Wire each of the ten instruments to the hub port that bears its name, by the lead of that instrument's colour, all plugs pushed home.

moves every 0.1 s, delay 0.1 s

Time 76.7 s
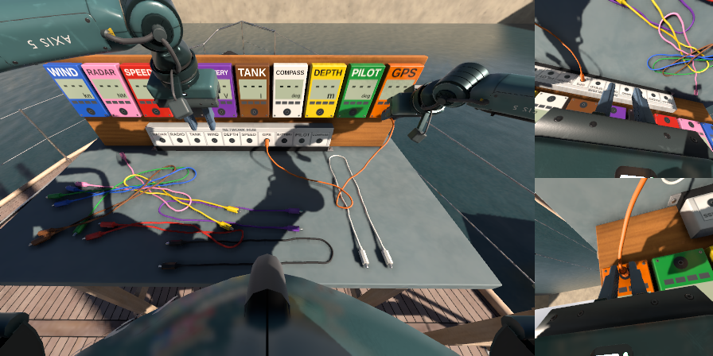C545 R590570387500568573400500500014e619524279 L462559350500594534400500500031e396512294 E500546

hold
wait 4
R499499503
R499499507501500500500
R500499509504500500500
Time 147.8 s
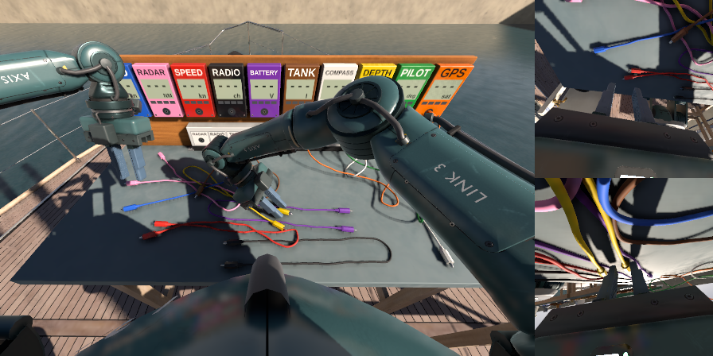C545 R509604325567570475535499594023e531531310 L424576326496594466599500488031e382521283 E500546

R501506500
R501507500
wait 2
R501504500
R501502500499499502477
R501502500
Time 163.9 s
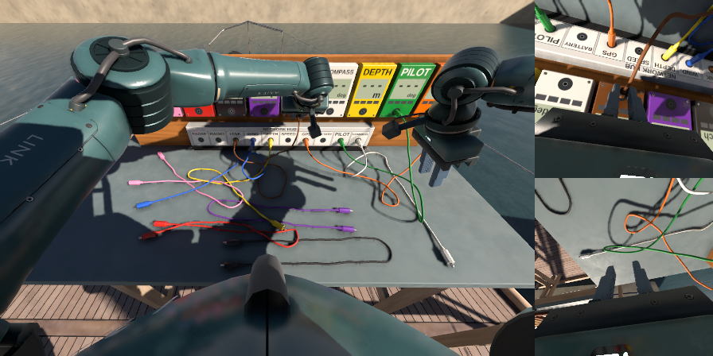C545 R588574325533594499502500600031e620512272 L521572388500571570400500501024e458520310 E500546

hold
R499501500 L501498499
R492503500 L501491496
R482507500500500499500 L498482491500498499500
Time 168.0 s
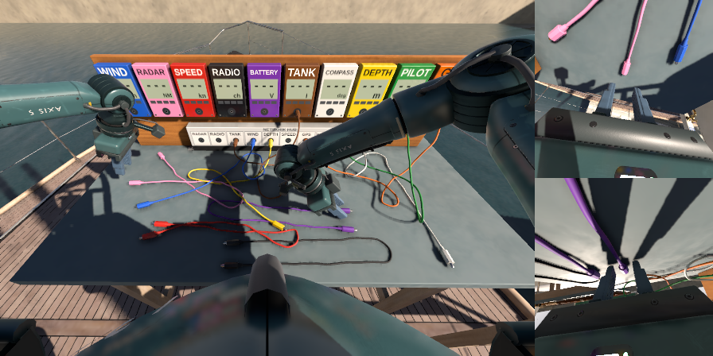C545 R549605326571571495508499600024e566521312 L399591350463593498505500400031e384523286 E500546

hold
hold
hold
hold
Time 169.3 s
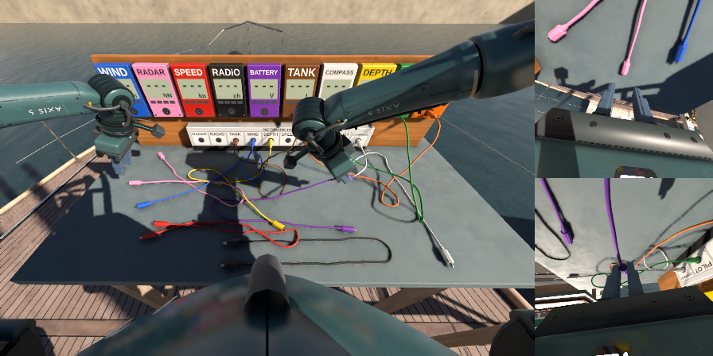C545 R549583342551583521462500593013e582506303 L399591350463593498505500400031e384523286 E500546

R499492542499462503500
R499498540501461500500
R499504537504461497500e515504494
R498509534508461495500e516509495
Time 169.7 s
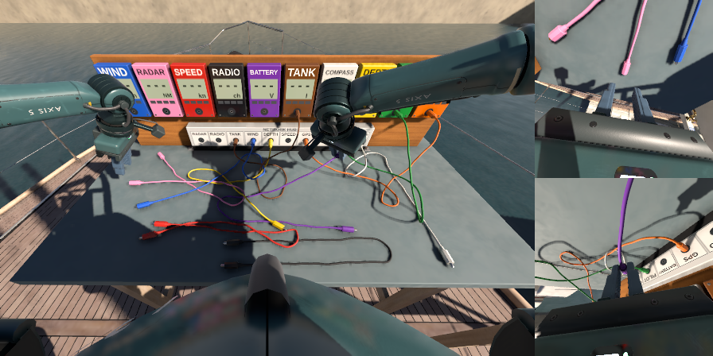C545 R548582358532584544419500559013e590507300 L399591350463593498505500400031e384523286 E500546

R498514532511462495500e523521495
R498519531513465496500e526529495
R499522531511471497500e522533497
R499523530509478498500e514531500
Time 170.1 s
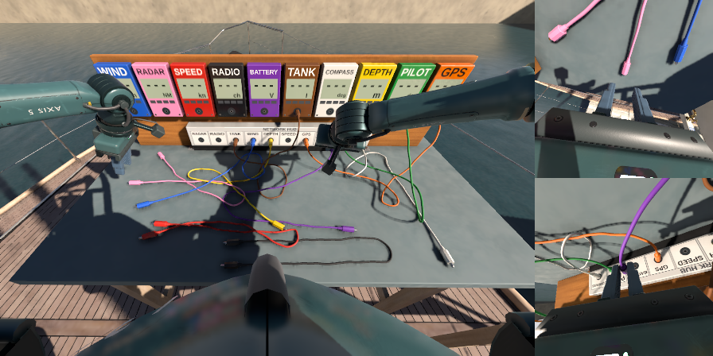C545 R547588372509573567401500514013e599517298 L399591350463593498505500400031e384523286 E500546

R500518524505487499500
R500513515502494500500
R499506507
hold
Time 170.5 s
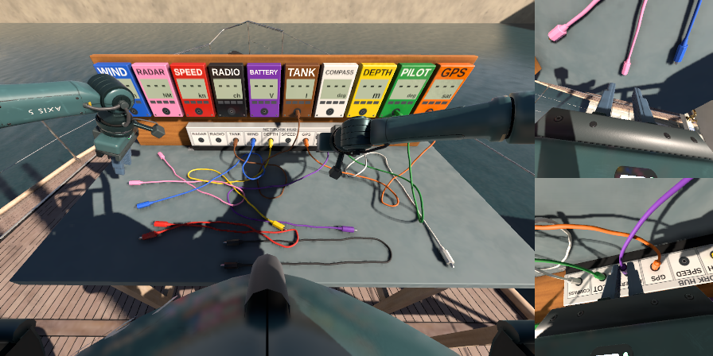C545 R547594379501570571400500501013e600523299 L399591350463593498505500400031e384523286 E500546

R500501500
hold
hold
hold
R500500503
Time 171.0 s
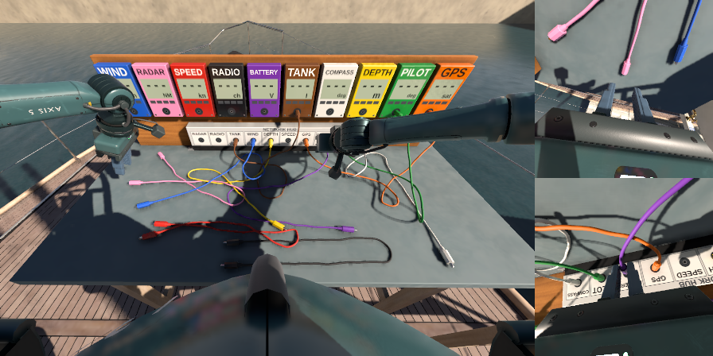C545 R547594379501570571400500501013e599523299 L399591350463593498505500400031e384523286 E500546

R500501507
R499501508
R500501507
R500500507
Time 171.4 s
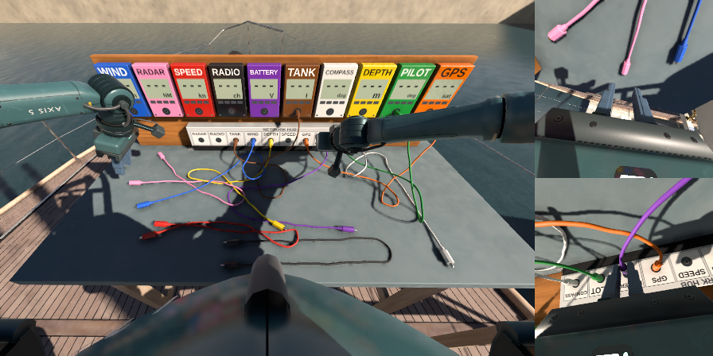C545 R547594382501570571400500502013e598523300 L399591350463593498505500400031e384523286 E500546

R500500508
R499500509
R500500508
R500499506
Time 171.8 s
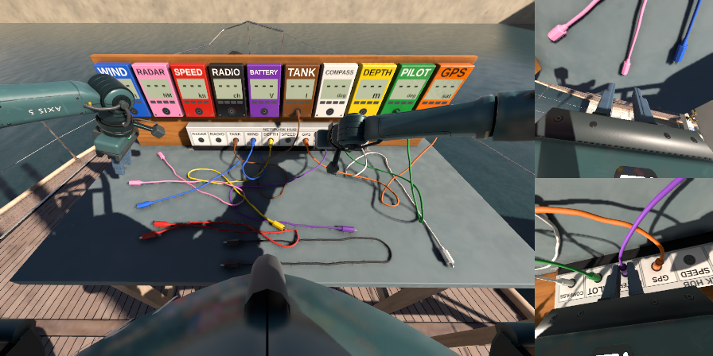C545 R547594385501570571400500502013e596524301 L399591350463593498505500400031e384523286 E500546

hold
hold
hold
R501499507
R501499509
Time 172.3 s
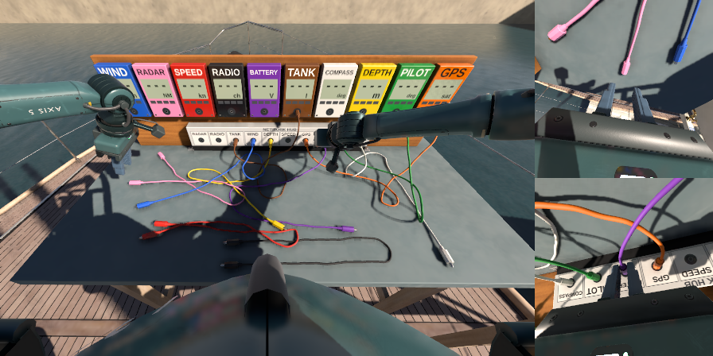C545 R547594385501571571400500502013e596524302 L399591350463593498505500400031e384523286 E500546

R500499511
R500499511
hold
hold
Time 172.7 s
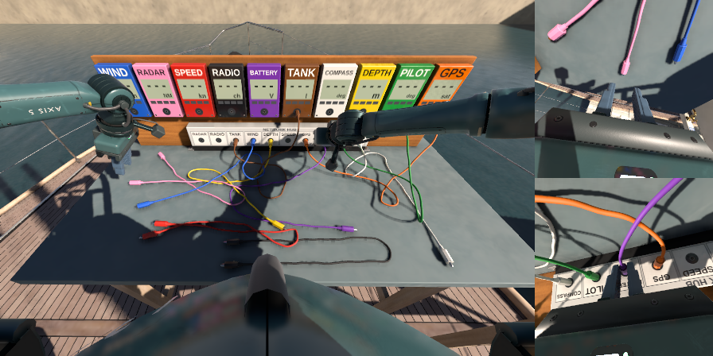C545 R547594387501572570400500502013e595524303 L399591350463593498505500400031e384523287 E500546

L500512502500502507500
L501522503500504515500
L501529503499504519500
L501528503499503520500
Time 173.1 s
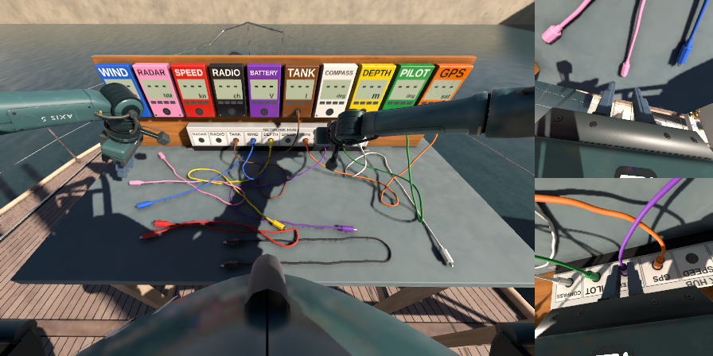C545 R547594387502572570400500502013e595523303 L399596350451587500502501400031e388525292 E500546

L500524502499502518500
L501519502500501514500
R501499506 L500513501500500509500
R501500502503499500518 L500510501500500505470
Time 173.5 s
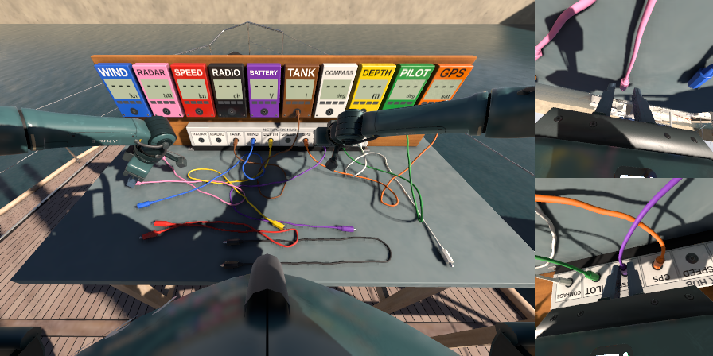C545 R547594386502572570400500502013e595523302 L399605350432573500500500400031e395530299 E500546

R500500501
L500502501500500501500
hold
L499502501
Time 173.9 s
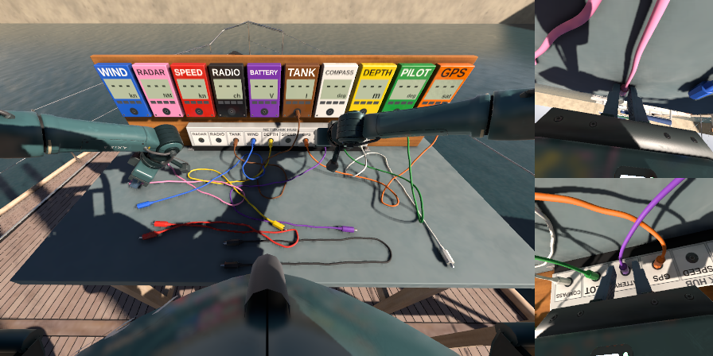C545 R547594386501570571400500501031e596524302 L399607350429571500500500400014e397530299 E500546

hold
hold
hold
R500492496500501500500 L500493501500501498500
R500482491499502500500 L502483501500503497500
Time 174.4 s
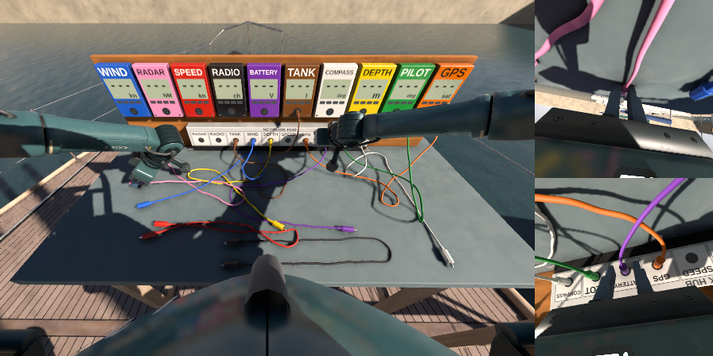C545 R547594386501570572400500501031e596523301 L399607350429571500500500400013e396530299 E500546

R496469481496509501500 L507466505500509494500
R492463471491517501500 L515455508499516491500
R485466467486525503500 L523455515498524489500e488473484
R480473467481530505500 L529464519497529489500
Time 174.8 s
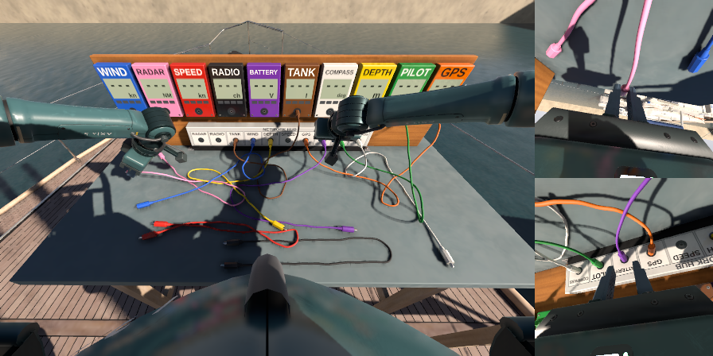C545 R545582377511576565402500517031e594514300 L403592353438578511483500401013e391521293 E500546

R477480468480533508500e464482512 L534475521496533491500
R475484468481535509500 L535483520496536493500
R475487466484536510500 L536491518498538497500
R475491464487537510500 L536497517501538500500
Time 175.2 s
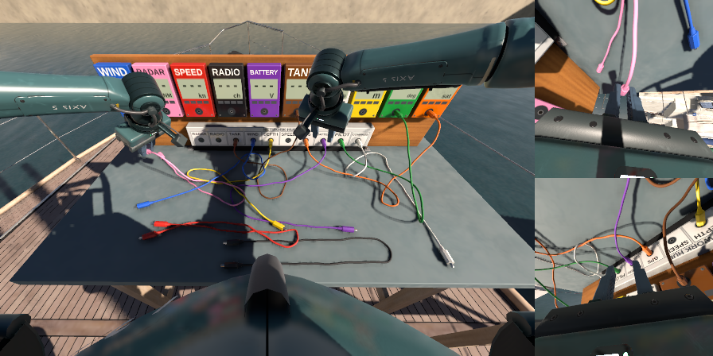C545 R536573364525591533421499561031e581509304 L417582361458585532439500421013e389517290 E500546

R476495463491538510500 L536505516504537503500
R475498461494538509500 L536511515507536504500
R475503459497538506500e489494501 L535516516510536505500
R475508458499538504500e487494501 L533520517512534504500
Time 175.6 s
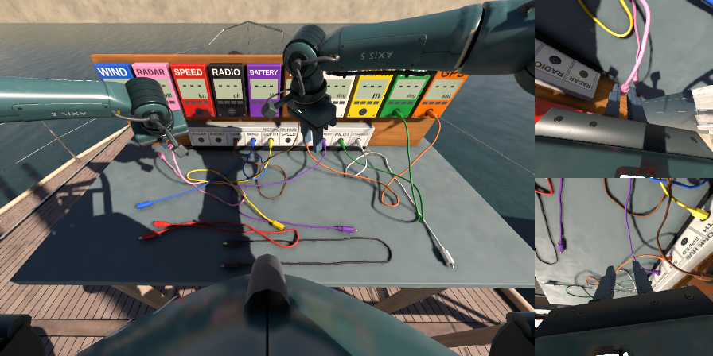C545 R525571348523597509463500593031e576507306 L432585368478581555407500463013e389520290 E500546

R474513457500538501500e485496502 L525523521511527502500e501514504
R474517456499537499500e482499504 L517524523508520501500
R475522456499536497500 L509518521505512500500
R476525458498535495500 L503512515502506500500
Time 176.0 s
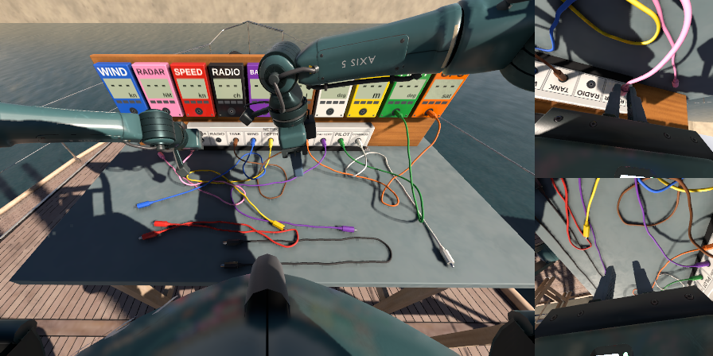C545 R515577330524597496516500599031e568507307 L442594376498572570400500498013e390525293 E500546

R480526464497531493500
R484524472496525493500 L499502502500500500500
R490518482497516494500
R494512491497510495500
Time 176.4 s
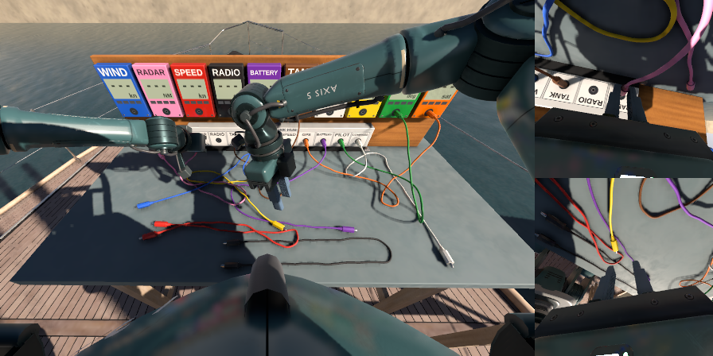C545 R507588316528594482553500585031e558511310 L442596379501571571400500501013e391526294 E500546

R498506497
hold
hold
hold
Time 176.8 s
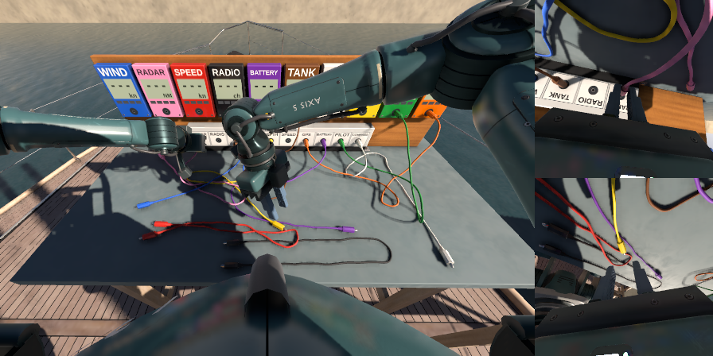C545 R506590315530593478558500581031e557512310 L442596379501571570400500501013e391526294 E500546

L500500504
L500500508
L500500510
L500500509
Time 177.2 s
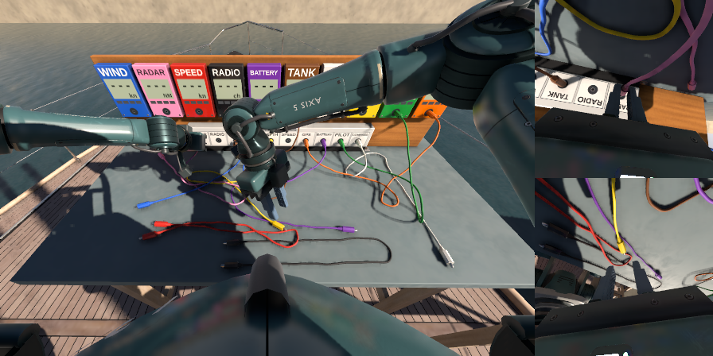C545 R506590315530593478558500581031e557512310 L442596381501571570400500501013e392526295 E500546

L499500508
L500500508
L500499509
L501499508
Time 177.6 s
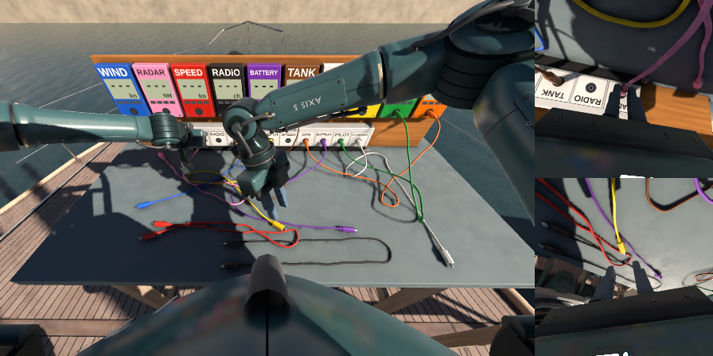C545 R506590315530593478558500581031e557512310 L442596384501571570400500501013e394526296 E500546

L500499506
hold
hold
L500499506
L500499509
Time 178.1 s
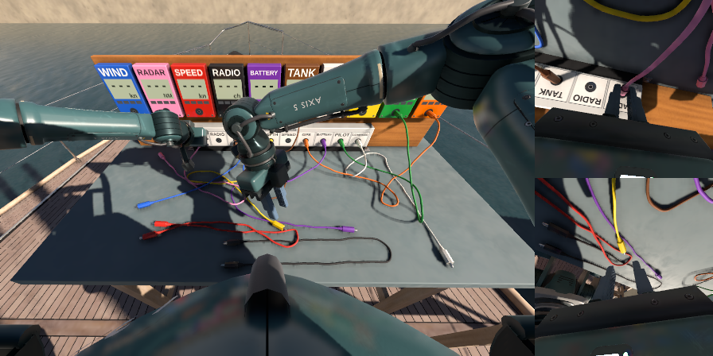C545 R506590315530593478558500581031e557512310 L442596386501572570400500501013e395526297 E500546

L500498512
L500498513
L500498511
hold
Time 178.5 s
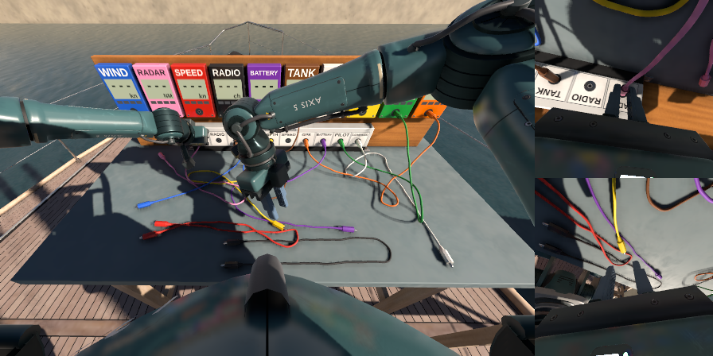C545 R506590315530593478558500581031e557512311 L442596387500572569400500501013e396526298 E500546

hold
R504511497495498494493
R508521493491496487500
R508528492489495483500
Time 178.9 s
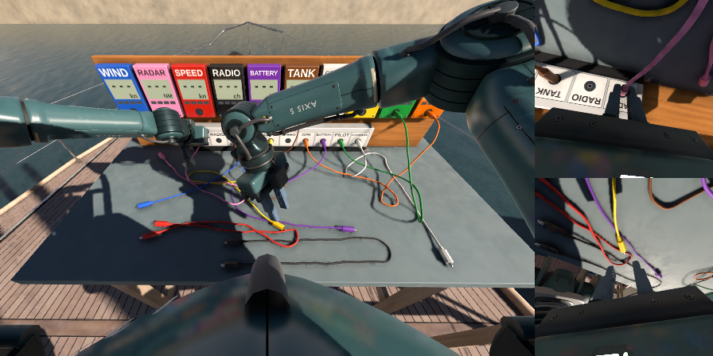C545 R508594314539588474556500583031e553516312 L442596387500572569400500501013e396526298 E500546

R507527494489496484500
R505524496491497486500
R503519498493499489500
R501513499495500492500
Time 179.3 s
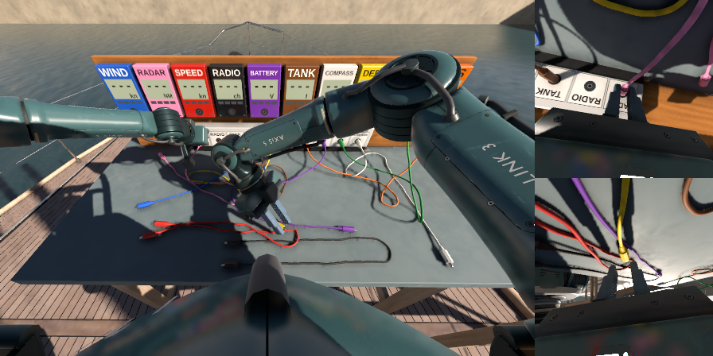C545 R510603311557575465553500585024e541527312 L442596387500572569400500501013e396526298 E500546

R500509500497500495500
hold
R500502502499500499514
hold
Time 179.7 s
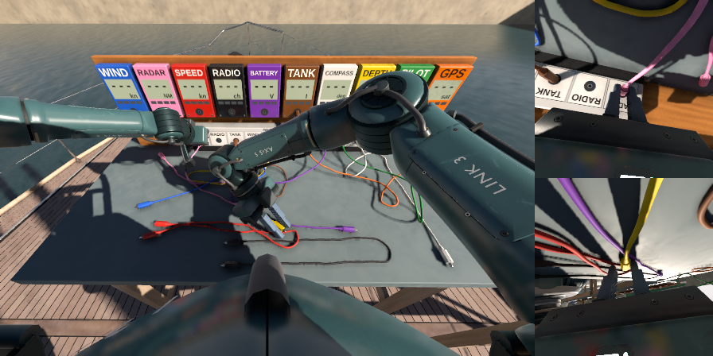C545 R510605311560571463553500585024e538530312 L442596387500572569400500501013e396526298 E500546

R501501503
R502501505
R503501506
hold
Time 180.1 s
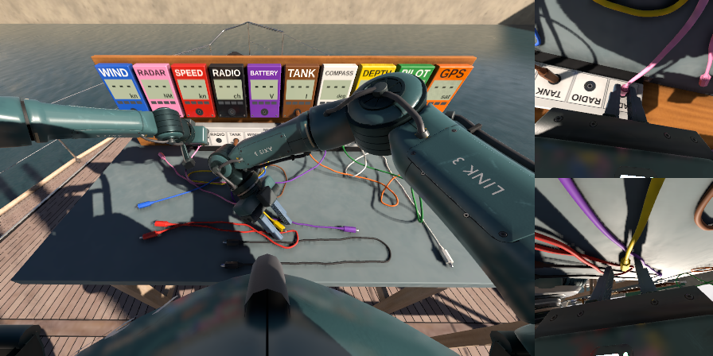C545 R510605312560570462553500585038e538530312 L442596387500572569400500501013e396526298 E500546

hold
R501497502
R500493502500500500481
R496492504
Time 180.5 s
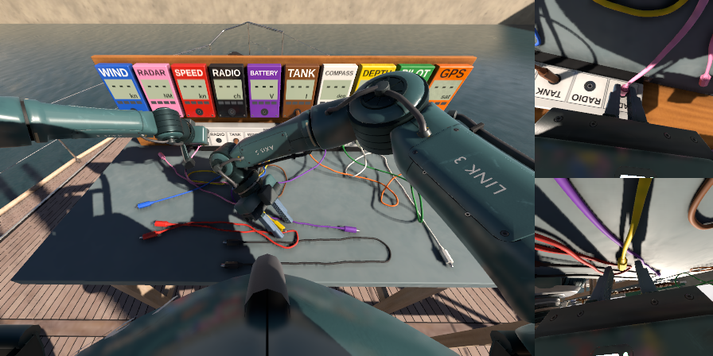C545 R510603313560570463553500585029e539529312 L442596387500572569400500501013e396526298 E500546

R491494506
R489496507
R490499506
R493501505
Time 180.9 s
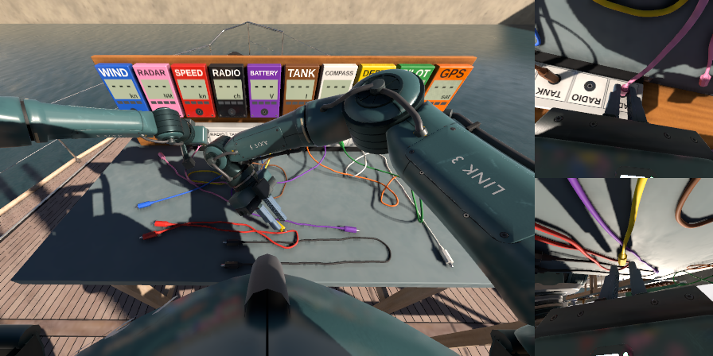C545 R507601315560570463553500585019e535530311 L442596387500572569400500501013e396526298 E500546

R498501503
hold
hold
hold
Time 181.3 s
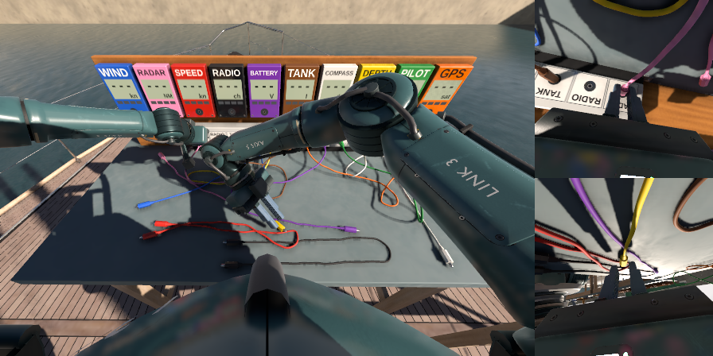C545 R506602315560570463553500585019e535530311 L442596387500572569400500501013e396526298 E500546

hold
R500501502
R500502503
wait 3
R500503501
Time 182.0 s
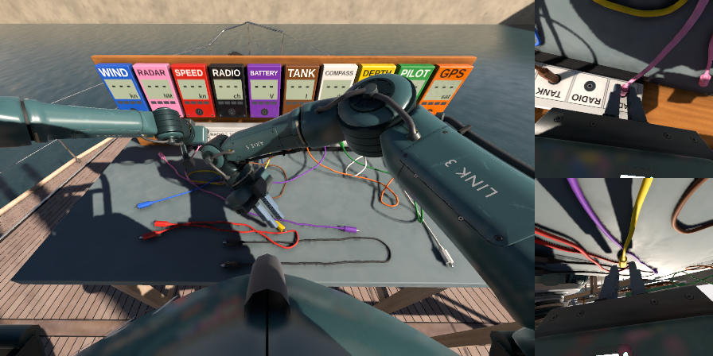C545 R506602316560570463553500585019e534530311 L442596387500572569400500501013e396526298 E500546

R500506502
R500508502
R500508502
R500507502
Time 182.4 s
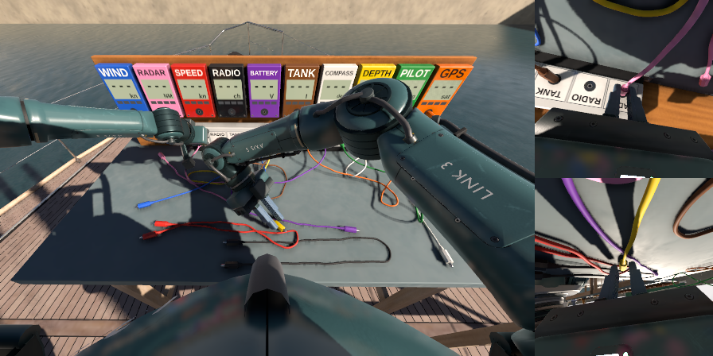C545 R506604316560570463553500585019e534532311 L442596387500572569400500501013e396526298 E500546

R500506502
hold
R500506502 L500498510
hold
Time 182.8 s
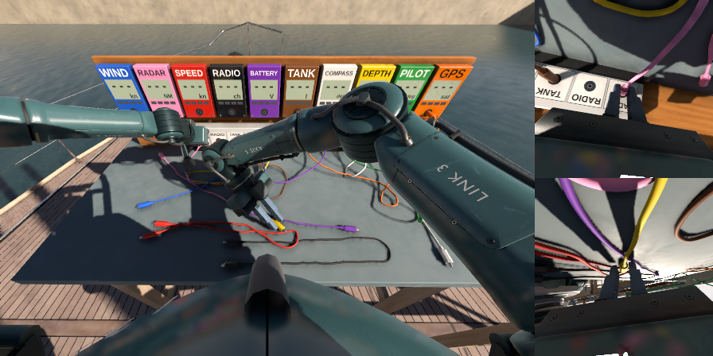C545 R506605316561570462553499585018e533533311 L442596387500572569400500501013e396526298 E500546

hold
R500507502
hold
R500507502500499502500
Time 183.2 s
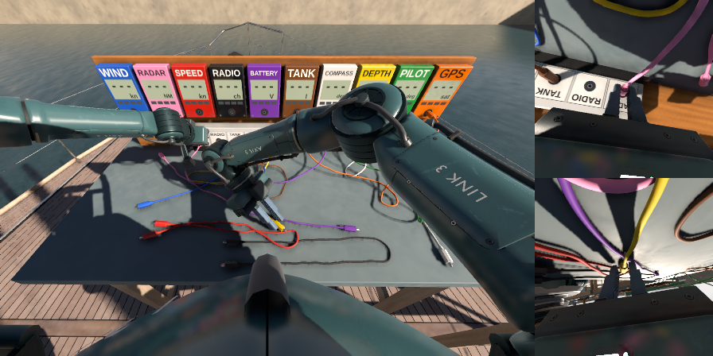C545 R506605316561570462553499585018e533533311 L442596387500572569400500501013e396526299 E500546

hold
hold
R500505502 L500499505
R500503502499500502481 L500499502502500500518
